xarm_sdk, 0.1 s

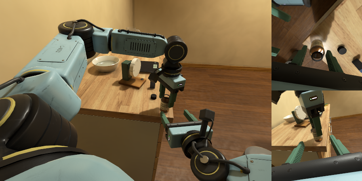R 376 257 69, 49 84 -21, 87 -50 0, 74. L 425 339 59, 1 0 -100, 23 97 1, 55. Camera 73 71 400, 49 66 -57, 81 -59 0
right.set_servo_cartesian([376.3, 256.5, 69.4, 179.1, -77.6, 60.8])
right.set_gripper_position(572)
left.set_servo_cartesian([424.9, 339.1, 59.3, 179.6, 0.6, 167.0])
left.set_gripper_position(422)

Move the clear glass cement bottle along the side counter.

right.set_servo_cartesian([376.2, 256.5, 69.6, 179.0, -77.6, 60.9])
left.set_servo_cartesian([424.8, 339.2, 58.6, 179.5, 0.6, 167.0])
left.set_gripper_position(541)
